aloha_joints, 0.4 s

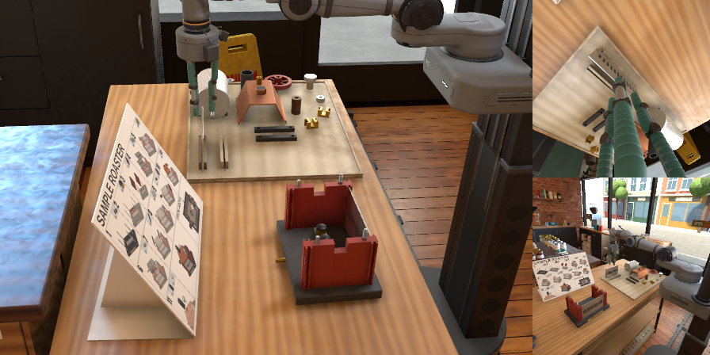R joints 1 -1 76 16 -34 108 -123, 735 0 151, -1 0 -100, 100 -1 -1, 35. Torso joints 869. Base. Camera 742 1453 877, -10 -83 -54, -99 11 2
[0.015, -0.017, 1.332, 0.276, -0.596, 1.878, -2.154, 0.28, 0.869, 0.000, 0.000, 0.000]

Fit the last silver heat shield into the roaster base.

[-0.020, 0.027, 1.339, 0.278, -0.590, 1.863, -2.156, 0.28, 0.870, 0.000, 0.000, 0.000]
